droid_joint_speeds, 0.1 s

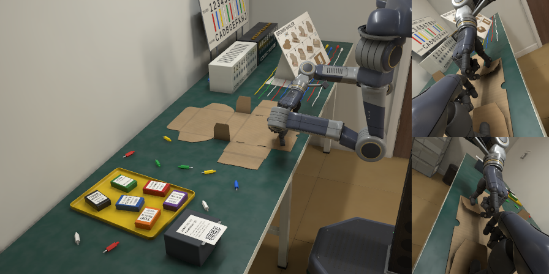R joints 67 14 -82 93 62 -72 -66, 393 -32 18, 3 27 -96, 23 94 27, 31, tips 17 14 107, 16 78 107, 6 43 74, -10 40 66, -21 39 60. L joints 63 1 -57 96 52 -85 -75, 389 75 16, 5 -27 -96, -31 91 -27, 30, tips 16 -15 107, 16 -78 107, 6 -44 74, -10 -40 66, -21 -39 59. Torso joints 592. Base. Camera -7 1482 858, 40 -77 -50, -90 -43 -5

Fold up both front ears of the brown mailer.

[0.00, 0.00, 0.00, 0.00, 0.00, 0.00, 0.00, 0.68, -0.011, 0.017, -0.006, 0.000, 0.000, 0.000, 0.000, 0.000, 0.000, 0.000, 0.000, 0.000, 0.000, 0.000, 0.000, 0.00, 0.00, 0.00, 0.00, 0.00, 0.00, 0.00, 0.69, 0.000, 0.000, 0.000, 0.000, 0.000, 0.000, 0.000, 0.000, 0.000, 0.000, 0.000, 0.000, 0.000, 0.000, 0.000, 0.000, 0.000, 0.000, 0.00]
